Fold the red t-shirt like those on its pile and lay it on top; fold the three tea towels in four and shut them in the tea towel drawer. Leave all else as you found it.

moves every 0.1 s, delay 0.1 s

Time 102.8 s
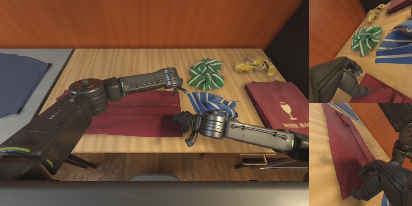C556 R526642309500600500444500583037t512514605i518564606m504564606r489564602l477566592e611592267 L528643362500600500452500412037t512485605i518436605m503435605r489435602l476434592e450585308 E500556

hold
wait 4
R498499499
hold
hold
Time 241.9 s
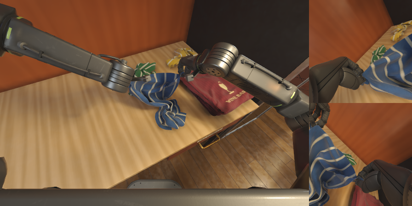C555 R528597353497598520460481590000t514538602i518550606m506545604r489542602l476544592e603579288 L470600345498598520528520406000t514462602i519452606m507457604r489460602l477458592e415521298 E500554

R498457485507511503500e505461506 L497453496508511502500
R498457485507511503500e503458506 L497453497508511502500e478486475
R498458485507511502500l501499500e502448505 L497453497507511502500e476490475
R498460486507511502500e501439502 L497456497507510502500
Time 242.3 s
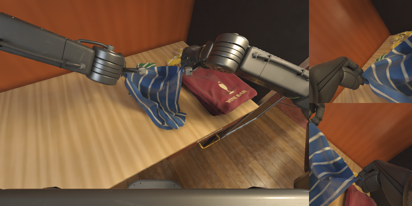C555 R528584349497596528473472592000t514538602i518550606m506545604r489542602l476544592e605567290 L469585344498596528516528405000t514462602i519452606m507457604r489460602l477458592e409514291 E500554

R498462487507511502500e500435499 L497459497507509502500
R500467489506510502500e497440496 L497465497506508502500
R500473491505508501500e497448494 L498471497505507501500
R500480493503506501500e496463495 L499478498504505501500
